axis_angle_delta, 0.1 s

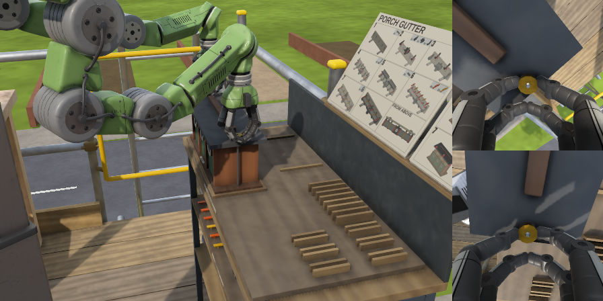R 480 -216 192, 0 0 -100, 93 -38 0, 18, tips 17 -16 145, 18 17 146, -18 5 141, -18 -4 141. L 712 138 191, 0 0 -100, -19 98 0, 17, tips 20 16 145, 18 -17 145, -18 -5 141, -18 4 141. Base. Camera -339 -980 685, 64 64 -43, 70 -72 -2

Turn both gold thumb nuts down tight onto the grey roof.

right position: 0.0 0.0 0.2; rotation: 0.49 0.03 -0.87 0.5; gripper: 0.2; thumb: 0.2 3.4 -2.1; index: -0.2 -4.9 -3.4; middle: 0.0 -3.4 -2.6; ring: 0.0 3.4 -2.7
left position: 0.2 -0.2 0.1; rotation: 0.01 -0.02 -1.00 7.2; gripper: 0.1; thumb: -0.2 -3.4 -2.0; index: 0.1 4.5 -3.1; middle: 0.0 3.2 -2.4; ring: 0.0 -3.1 -2.3
base: 0.0 0.0 0.0
